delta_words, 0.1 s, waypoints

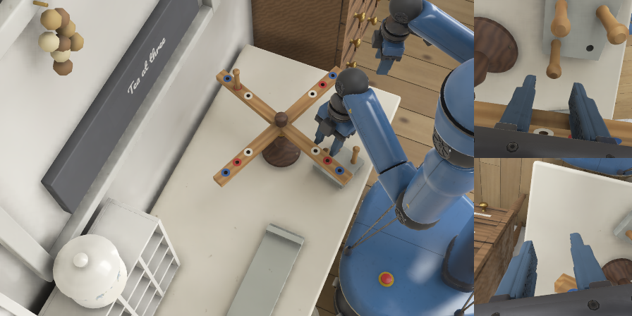R 296 1382 979, -10 100 1, -5 1 -100, 40. L 142 1445 771, -21 96 -20, 69 0 -72, 40. Base. Camera 2239, -5 89 46, 100 6 0

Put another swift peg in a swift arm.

R left 1 up 1 tipleft 1 L left 1 down 15 away 1 tipaway 0 B500500500
